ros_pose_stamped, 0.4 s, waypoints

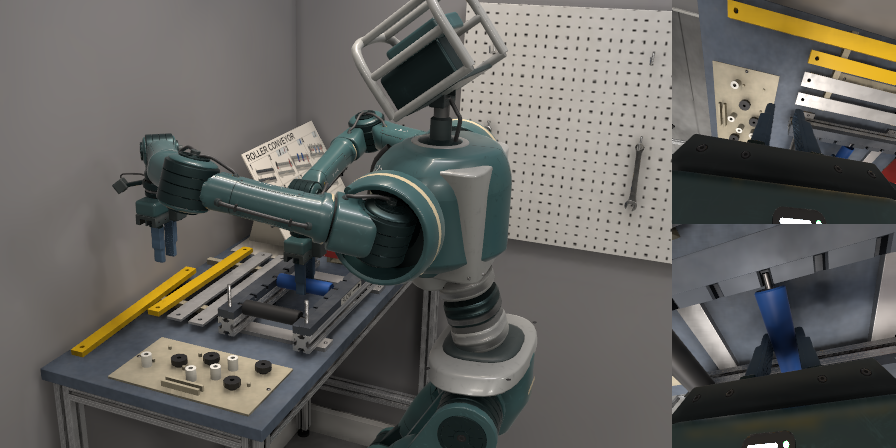R 343 -101 859, -1 0 -100, -1 -100 0, 31. L 538 127 986, 0 1 -100, -1 -100 -1, 26. Base. Camera -354 1345 1586, 37 -86 -34, -92 -40 1
right_pose: {position: {x: 0.3429, y: -0.1012, z: 0.8594}, orientation: {x: 1.000, y: -0.005, z: -0.004, w: 0.000}}
right_gripper: {position: 0.0308}
left_pose: {position: {x: 0.5384, y: 0.1272, z: 0.9861}, orientation: {x: -1.000, y: 0.005, z: -0.001, w: 0.003}}
left_gripper: {position: 0.0264}
base: {forward: 0.0000, left: 0.0000, turn_left: 0.000}

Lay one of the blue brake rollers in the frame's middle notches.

right_gripper: {position: 0.0458}
left_pose: {position: {x: 0.5384, y: 0.1271, z: 0.9867}, orientation: {x: -1.000, y: 0.005, z: -0.001, w: 0.003}}
base: {forward: 0.0000, left: -0.0002, turn_left: 0.000}
